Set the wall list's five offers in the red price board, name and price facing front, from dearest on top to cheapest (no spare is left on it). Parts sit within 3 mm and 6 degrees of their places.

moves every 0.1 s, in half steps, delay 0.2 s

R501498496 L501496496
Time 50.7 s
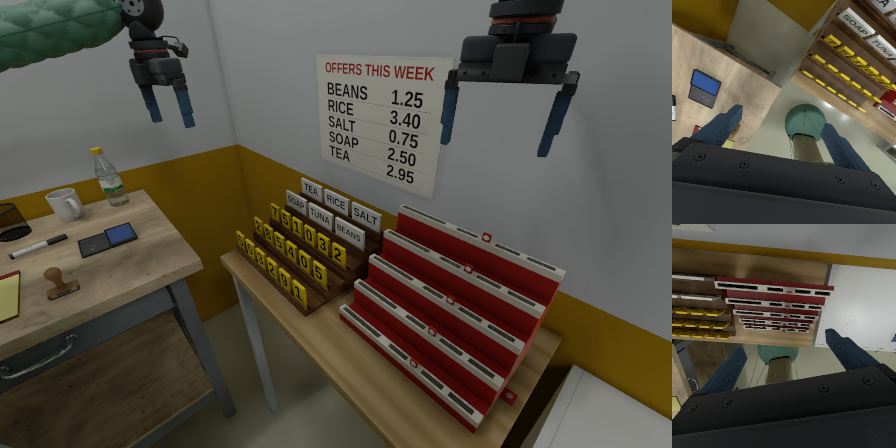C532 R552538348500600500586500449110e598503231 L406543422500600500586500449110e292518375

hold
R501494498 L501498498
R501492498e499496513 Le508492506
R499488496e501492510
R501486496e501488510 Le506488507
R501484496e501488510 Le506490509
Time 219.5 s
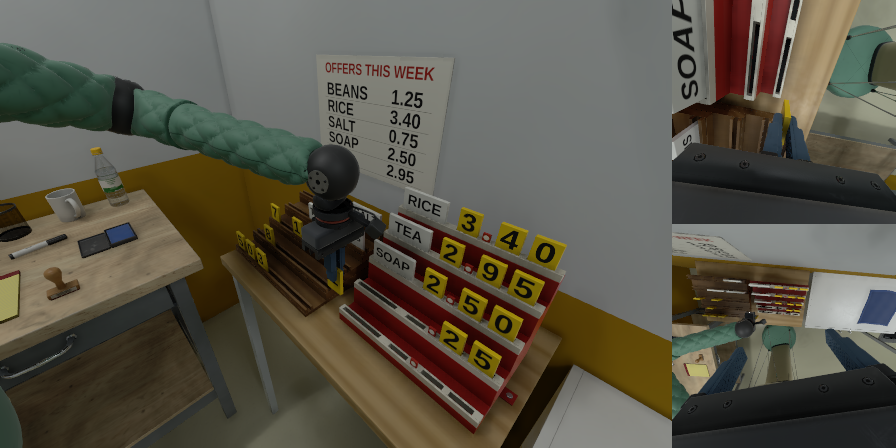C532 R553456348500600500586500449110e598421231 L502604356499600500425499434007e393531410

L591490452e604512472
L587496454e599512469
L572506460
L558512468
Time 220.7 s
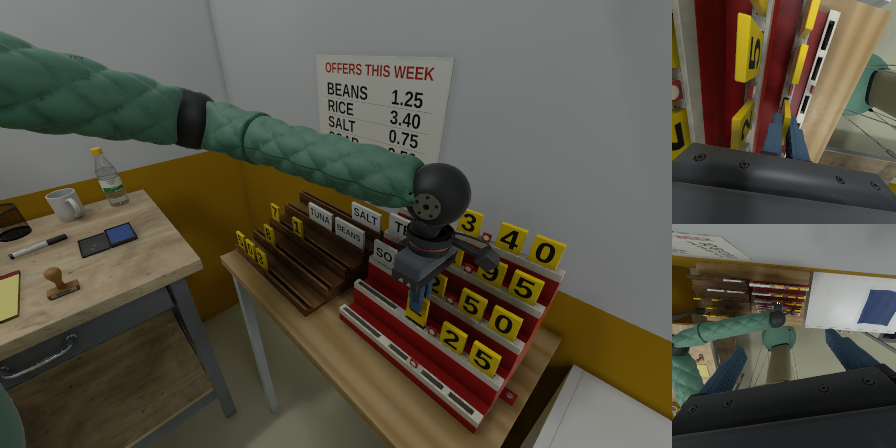C532 R553456348500600500586500449110e598421231 L534606340500600500425500434007e424536401

hold
hold
L494496500
hold
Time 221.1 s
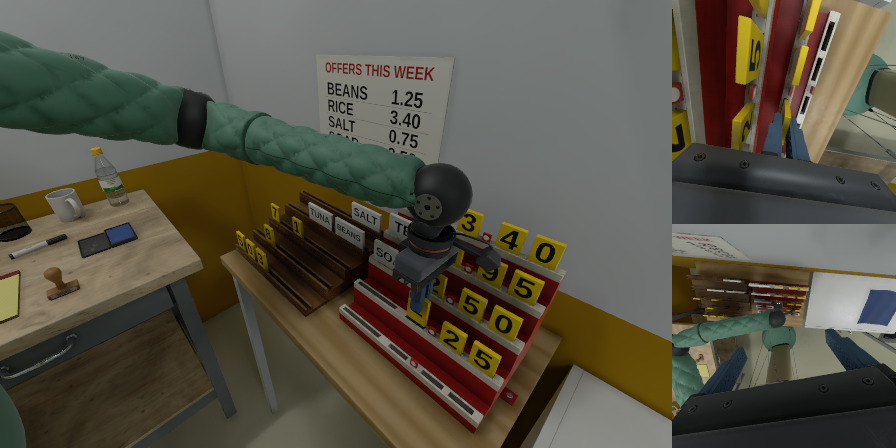C532 R553456347500600500586500449110e598421231 L534606340500600500425500434007e424536401

hold
hold
L498500499
L498504501
L498510501
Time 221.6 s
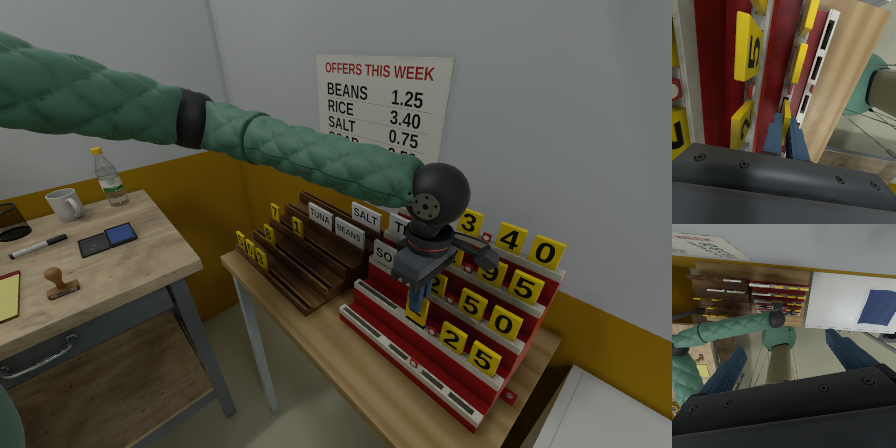C532 R553456348500600500586500449110e598421231 L533606340500600500425500434007e424536401

L498514499
L498514499
L496514499
L496510499
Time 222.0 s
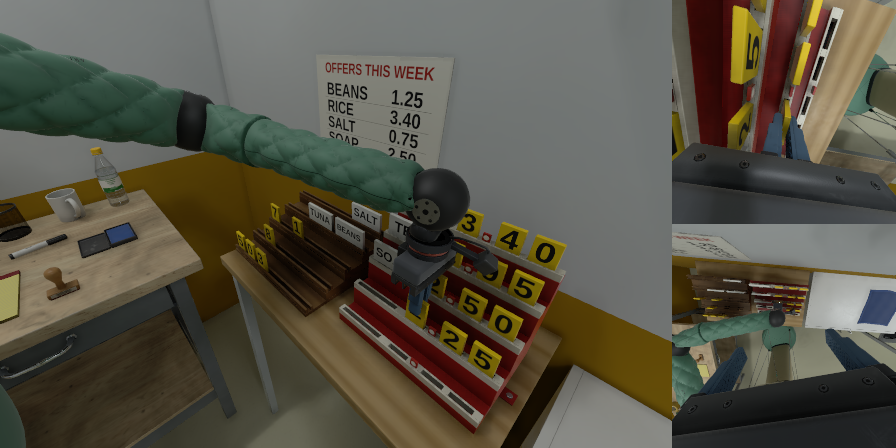C532 R553456348500600500586500449110e598421231 L534609340500600500425500434007e424537400

L496504499
hold
hold
L496498499500500500510
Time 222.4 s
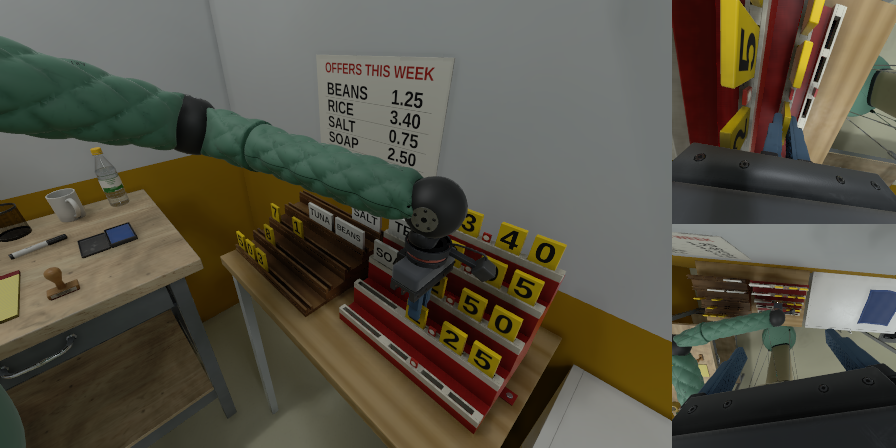C532 R553456348500600500586500449110e598421231 L534611340500600500425500434007e423538400

L496498499500500500506
hold
L498498499
hold
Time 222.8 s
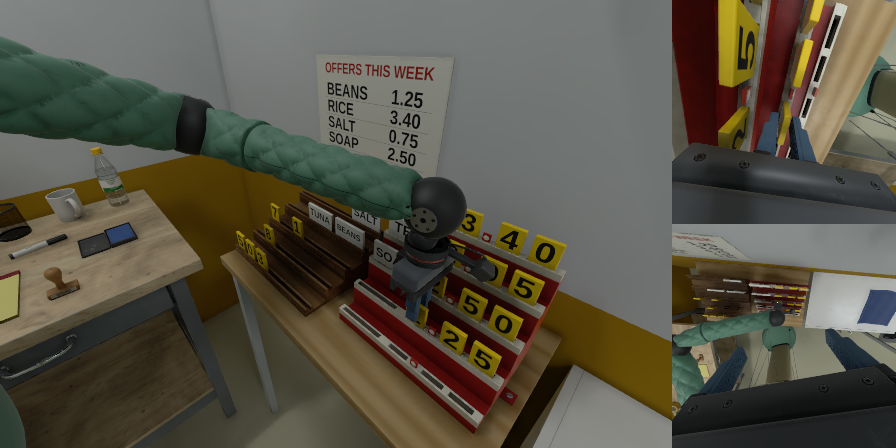C532 R553456348500600500586500449110e598421231 L533611340500600500425500434013e423538400

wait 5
L499496498
hold
hold
hold
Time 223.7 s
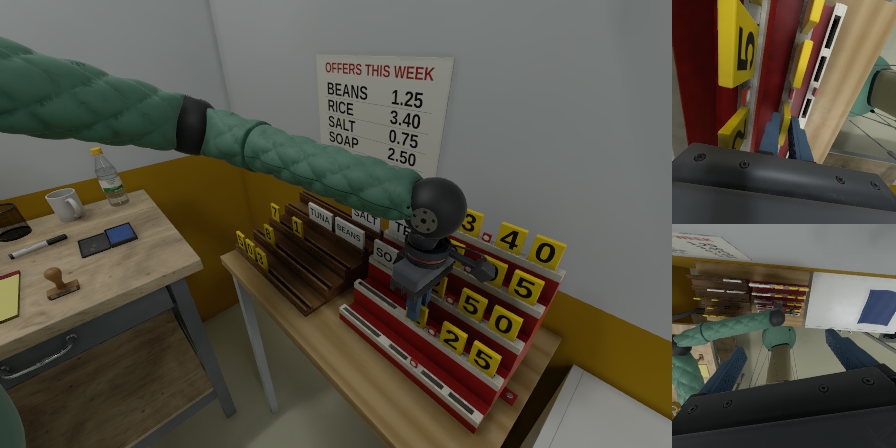C532 R553456348500600500586500449110e598421231 L534611340500600500425500434013e424539400

L496484501502500499509
L496464501
L496436501500500500500
L493414506e504456515
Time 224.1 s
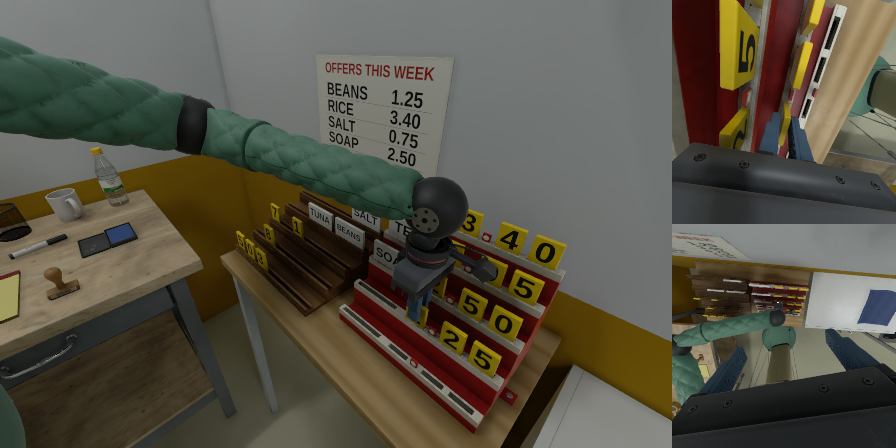C532 R553456348500600500586500449110e598421231 L534610340500600501425500434022e424537400

L486406525
L477414544
L465438570
L458458588
